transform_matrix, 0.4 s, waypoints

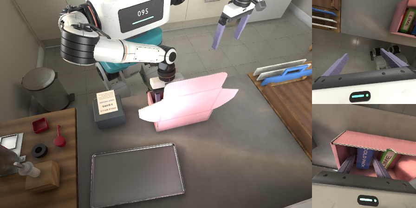R 434 -55 793, 33 -11 -94, 31 95 0, 69. L 354 308 966, 0 0 -100, 0 -100 0, 128. Base. Camera 752 -345 1473, -46 32 -83, 55 83 2
right matrix: -0.892 0.314 0.326 0.434 0.296 0.949 -0.106 -0.055 -0.343 0.001 -0.939 0.793; gripper: 0.069
left matrix: 1.000 0.001 0.000 0.354 0.001 -1.000 0.000 0.308 0.000 0.000 -1.000 0.966; gripper: 0.128
base: 0.000 0.000 0.000

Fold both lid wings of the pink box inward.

right matrix: -0.892 0.314 0.326 0.436 0.296 0.949 -0.106 -0.064 -0.343 0.002 -0.939 0.860
